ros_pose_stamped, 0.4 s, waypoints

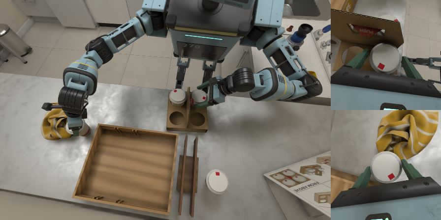R 661 -493 96, 23 -40 -89, -86 -51 1, 84. L 410 31 99, 3 -67 -74, -100 -5 0, 94. Base. Camera 801 -25 726, -42 -12 -90, -21 98 -4
right_pose: {position: {x: 0.6612, y: -0.4933, z: 0.0964}, orientation: {x: 0.846, y: -0.478, z: 0.204, w: 0.120}}
right_gripper: {position: 0.0835}
left_pose: {position: {x: 0.4102, y: 0.0310, z: 0.0988}, orientation: {x: 0.678, y: -0.642, z: 0.258, w: 0.248}}
left_gripper: {position: 0.0937}
base: {forward: 0.0000, left: 0.0000, turn_left: 0.000}

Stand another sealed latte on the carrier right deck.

right_pose: {position: {x: 0.6608, y: -0.4932, z: 0.1039}, orientation: {x: 0.846, y: -0.478, z: 0.203, w: 0.120}}
right_gripper: {position: 0.0756}
left_pose: {position: {x: 0.4103, y: 0.0417, z: 0.1112}, orientation: {x: 0.678, y: -0.642, z: 0.258, w: 0.248}}
